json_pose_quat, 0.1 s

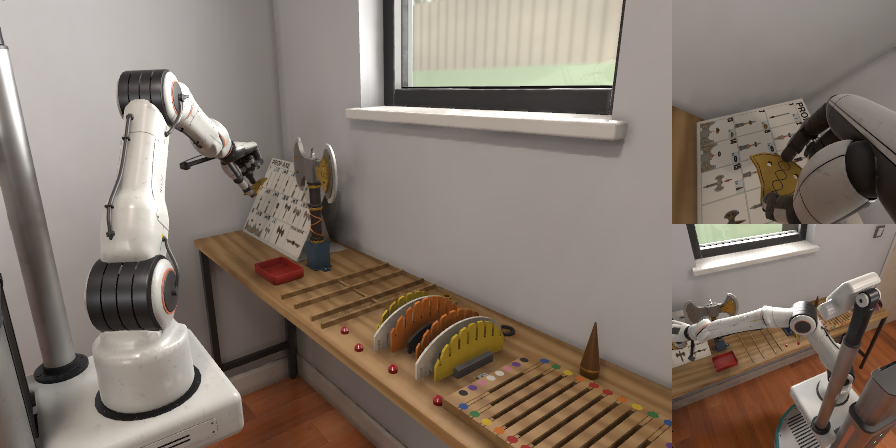R 550 657 227, 48 12 -87, 45 81 36, 26, tips 22 41 177, 21 111 178, 9 64 89, -15 61 79, -31 59 72. Base. Camera -50 -785 555, 51 81 -29, 84 -55 -4
{"arm": {"position": [0.550, 0.657, 0.227], "rotation": [0.218, 0.276, 0.927, 0.130], "gripper": 0.026, "thumb": [0.022, 0.041, 0.177], "index": [0.021, 0.111, 0.178], "middle": [0.009, 0.064, 0.089], "ring": [-0.015, 0.061, 0.079], "little": [-0.031, 0.059, 0.072]}, "base": [0.000, 0.000, 0.000]}

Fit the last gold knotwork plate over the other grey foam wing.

{"arm": {"position": [0.562, 0.654, 0.248], "rotation": [0.282, 0.231, 0.923, 0.121], "gripper": 0.010, "thumb": [0.024, 0.075, 0.164], "index": [0.025, 0.074, 0.169], "little": [-0.030, 0.059, 0.073]}}
